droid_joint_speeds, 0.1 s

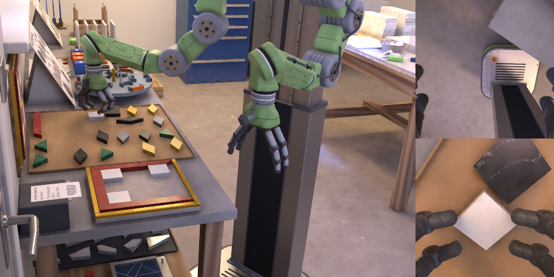R joints 64 -4 35 70 135 126 -30, 260 -569 30, 0 0 -100, -20 98 0, 50, tips 19 -33 132, 18 33 132, -18 33 132, -18 -33 132. L joints 2 -58 78 90 124 143 -148, 330 204 137, 0 0 -100, 0 -100 0, 126, tips 18 74 147, 18 -74 147, -18 -74 147, -18 74 147. Torso joints 815. Base. Camera 1304 841 682, -71 -59 -40, -65 76 5

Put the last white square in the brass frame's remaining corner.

[0.00, 0.00, -0.05, 0.01, 0.04, -0.07, 0.05, 0.61, 0.000, 0.000, 0.000, 0.000, 0.000, 0.000, 0.000, 0.000, 0.000, 0.000, 0.000, 0.000, 0.00, 0.00, 0.00, 0.00, 0.00, 0.00, 0.00, 0.00, 0.000, 0.000, 0.000, 0.000, 0.000, 0.000, 0.000, 0.000, 0.000, 0.000, 0.000, 0.000, 0.000, 0.000, 0.000, 0.00]
